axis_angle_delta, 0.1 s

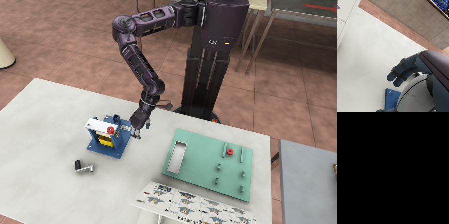R 550 -306 163, 1 1 -100, 83 -56 0, 43, tips 12 11 104, 20 67 105, 5 67 105, -8 34 56, -18 33 50. Base. Camera 960 -182 860, -60 -3 -80, -9 100 3

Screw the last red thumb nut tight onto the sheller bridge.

position: -0.3 5.7 -1.6; rotation: 0.01 0.01 1.00 4.5; thumb: 0.0 0.0 0.0; index: 0.0 0.1 0.0; middle: 0.0 0.0 0.0; little: 0.0 0.0 0.0
base: 0.0 0.0 0.0
